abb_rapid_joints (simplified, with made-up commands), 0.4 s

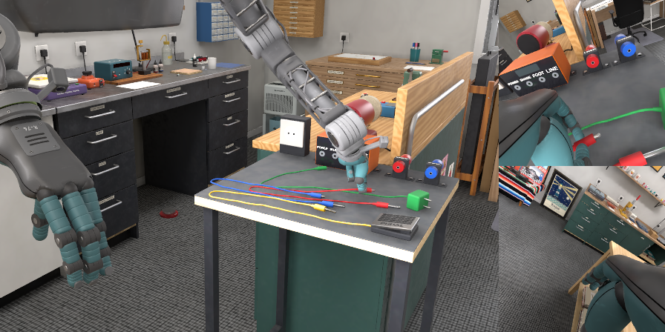R joints -6 89 -29 144 22 -57 77, 359 -289 247, 0 0 -100, 100 0 0, 96, tips 15 -12 123, 21 106 124, 4 106 125, -13 107 122. L joints -31 51 -6 98 10 -80 145, 250 583 21, 17 9 -98, 46 -89 0, 0, tips 18 -35 106, 19 -54 109, 7 -44 66, -10 -41 58. Torso joints 602. Base. Camera 818 -527 508, -62 72 -33, 75 66 1
T_ROB_R: MoveAbsJ [-5.7,88.6,-29.4,143.9,21.5,-56.8,76.5], v10, fine, tool0;
T_ROB_R: g_MoveTo 96.0;
T_ROB_R: Set_thumb [14.9,-12.0,123.1];
T_ROB_R: Set_index [21.1,105.6,124.2];
T_ROB_R: Set_middle [3.9,106.3,125.3];
T_ROB_R: Set_ring [-12.6,106.7,121.6];
T_ROB_L: MoveAbsJ [-31.1,51.5,-5.6,97.6,10.2,-80.0,144.7], v10, fine, tool0;
T_ROB_L: g_MoveTo 0.0;
T_ROB_L: Set_thumb [17.8,-34.9,106.5];
T_ROB_L: Set_index [18.7,-54.2,109.0];
T_ROB_L: Set_middle [6.6,-43.6,66.3];
T_ROB_L: Set_ring [-10.0,-41.1,58.1];
Set_torso [601.8];
Set_base [0.0,0.0,0.0];

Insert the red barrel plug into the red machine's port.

T_ROB_R: MoveAbsJ [-5.7,88.5,-29.4,143.8,21.5,-56.9,76.5], v10, fine, tool0;
T_ROB_L: MoveAbsJ [-32.1,52.1,-4.6,98.9,10.8,-80.8,144.6], v20, fine, tool0;
T_ROB_L: Set_thumb [19.8,-48.1,98.2];
T_ROB_L: Set_index [22.7,-37.2,97.7];
T_ROB_L: Set_middle [6.6,-44.6,62.4];
T_ROB_L: Set_ring [-10.0,-42.5,55.4];
Set_base [0.0,-0.1,0.0];
